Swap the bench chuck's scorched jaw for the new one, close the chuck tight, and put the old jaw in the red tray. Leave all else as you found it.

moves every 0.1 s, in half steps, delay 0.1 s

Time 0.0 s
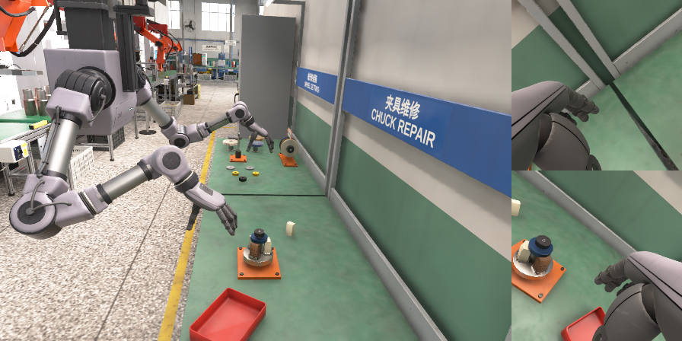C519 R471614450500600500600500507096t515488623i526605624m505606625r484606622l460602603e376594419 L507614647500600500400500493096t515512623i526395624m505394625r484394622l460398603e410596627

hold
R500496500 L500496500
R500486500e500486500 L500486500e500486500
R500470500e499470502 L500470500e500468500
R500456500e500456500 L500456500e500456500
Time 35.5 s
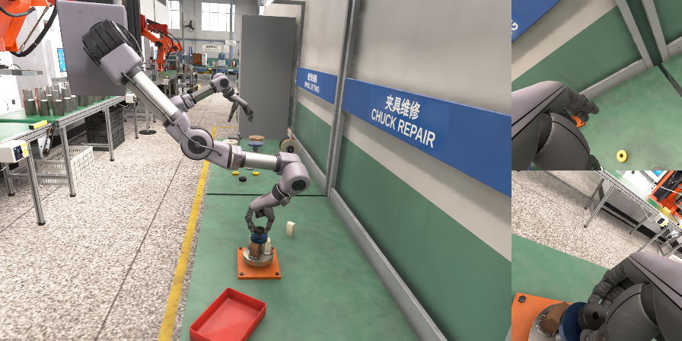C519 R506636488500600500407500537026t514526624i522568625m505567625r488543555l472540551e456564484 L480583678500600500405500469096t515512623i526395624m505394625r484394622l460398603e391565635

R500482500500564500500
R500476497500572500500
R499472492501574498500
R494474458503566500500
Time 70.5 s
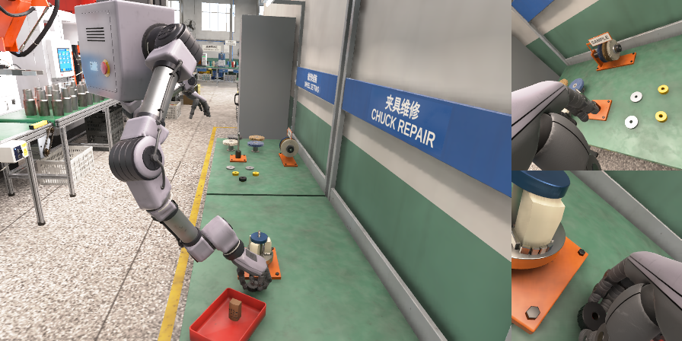C519 R502666455500600500600500509027t515526624i522569625m505568625r489540564l473538558e434558421 L424583695500600500431500428096t515512623i526395624m505394625r484394622l460398603e366565615

R500498500t502518495i499489497m500491497r500500497l500500498
R501484504500498500500r500500497l500500498
R506466510500492500500i499489498r500500497l500500498
R515446527500478500500r500501497l500500498
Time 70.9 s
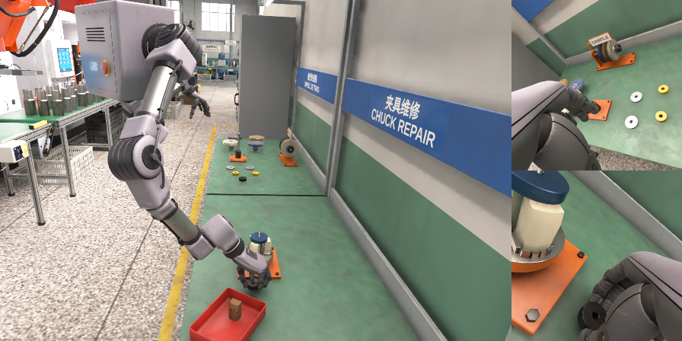C519 R502664455500600500599500510027t515526624i522568625m505567624r489540560l473538555e434557421 L424583695500600500431500428096t515512623i526395624m505394625r484394622l460398603e366565615

R522430545500464500500
R525422559500450500500r500501498l500501498
R525422559500442500500
R522430552500432500500
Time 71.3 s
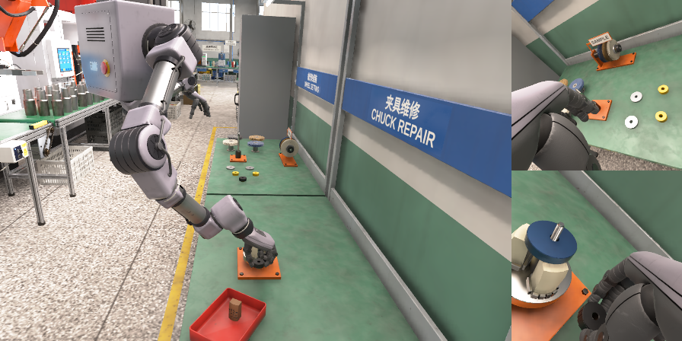C519 R506649465500600500593500538027t515526624i522568625m505567624r488541557l473538553e438550414 L424583695500600500431500428096t515512623i526395624m505394625r484394622l460398603e366565615

R521440543500424500500r500501499l500501499
R517458532500424500500
R512468525500426500500
R507476519500430500500
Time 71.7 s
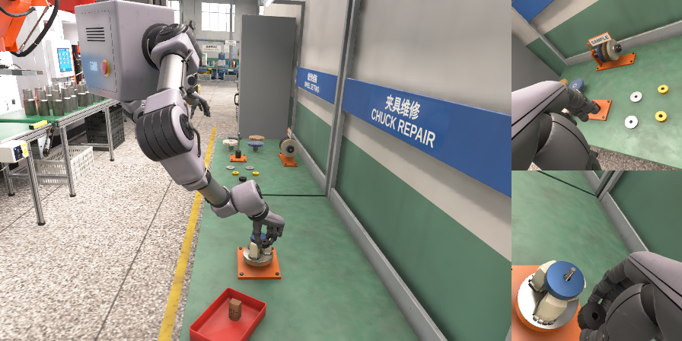C519 R510638473500600500561500579027t515526624i522568625m505567624r488542556l472539552e454539407 L424583695500600500431500428096t515512623i526395624m505394625r484394622l460398603e366565615

R507482512500436500500
R505486509500442500500
R503490507500454500500
R502492506500464500500
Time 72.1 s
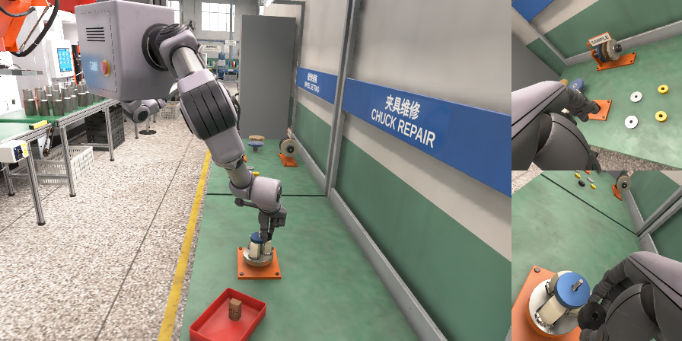C519 R511634476500600500521500598027t515526624i522568625m505567624r488542556l472539552e476527407 L424583695500600500431500428096t515512623i526395624m505394625r484394622l460398603e366565615

R500494506500468500500
R502494506498470501500
R502494506498466501500
R499492509498454501500
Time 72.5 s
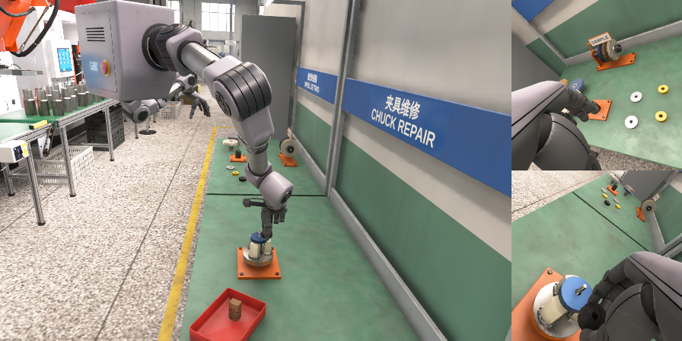C519 R512633477501600500501500600027t515526624i522568625m505567624r488542556l472539552e492518413 L424583695500600500431500428096t515512623i526395624m505394625r484394622l460398603e366565615

R499488513501444502500
R494490517501436502500
R494492517501428502500
R492496518498424501500
